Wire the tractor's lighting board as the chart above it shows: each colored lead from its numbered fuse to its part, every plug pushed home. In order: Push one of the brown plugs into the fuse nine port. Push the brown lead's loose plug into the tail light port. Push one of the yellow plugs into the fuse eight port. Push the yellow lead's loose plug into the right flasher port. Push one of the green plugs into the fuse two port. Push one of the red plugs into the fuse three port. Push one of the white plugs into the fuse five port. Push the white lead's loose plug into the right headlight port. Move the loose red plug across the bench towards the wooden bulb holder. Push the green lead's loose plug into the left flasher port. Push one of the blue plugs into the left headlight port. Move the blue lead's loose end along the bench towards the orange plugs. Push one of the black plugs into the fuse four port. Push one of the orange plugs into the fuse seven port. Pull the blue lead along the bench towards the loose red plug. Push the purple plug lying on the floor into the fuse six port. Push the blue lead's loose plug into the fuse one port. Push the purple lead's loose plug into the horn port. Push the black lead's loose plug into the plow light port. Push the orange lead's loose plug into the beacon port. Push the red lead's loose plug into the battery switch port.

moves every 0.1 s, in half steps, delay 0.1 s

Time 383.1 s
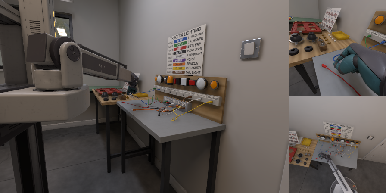C509 R461552575455585529542491590000t518548620i517560622m507533571r492529564l483531556e468508510

R485544539500522500500
R495538538501518498500t502528482
R502532533501514498500t500518489i503478492m500500502r500500502l500500502
R503522524500508500500t498496499i500495499m500499508r500501507l501499507
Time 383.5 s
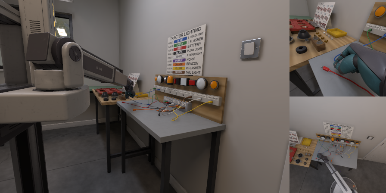C509 R458562584461585536556490582000t520548620i519560622m507533571r492529565l483531557e459518518

R505510511t495481502i497506501m500503513r500502512l500500510
R503502502t493479502i494509501m500504510l499501511
Rt495481502i496510501m500504508r499502506l499502507
Rt499492500i498504500l500501502
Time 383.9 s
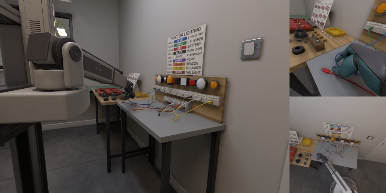C509 R458563586461585536557491582010t515527622i516568623m507536584r492531577l482531568e458519520

R503496499t500499500l500501502
R503490499500502500500i500499500
R505470496500504500500t500502500
R510448490500508500500
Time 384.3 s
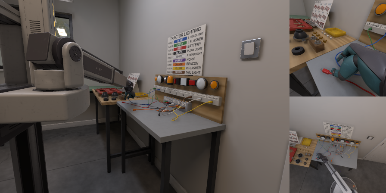C509 R459562586462585537558491581012t515526622i515569623m507537586r491532578l482532570e458519520

R520432478500516500500
R528432471500522500500
R522456479500516500500
R511482491
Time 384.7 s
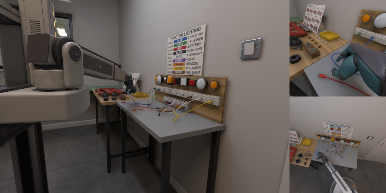C509 R463549582467585541567491574011t515527622i515568623m507537586r491532578l482532570e457508515

R504498498
hold
B500499500
B502492500
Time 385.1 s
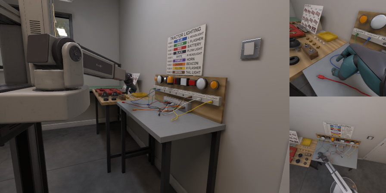C509 R463548581467585541568491573011t515527622i515568623m507537586r491532578l482532570e457506514

B505479500
B509464500
B512453500
B514446499
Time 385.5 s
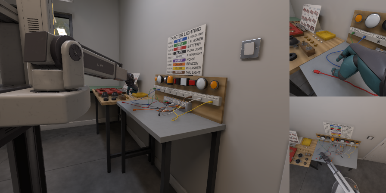C509 R468548571467585541568491573011t515527622i515568623m507537586r491532578l482532570e461506506

B514443499
B513446500
B511453500
B509464500
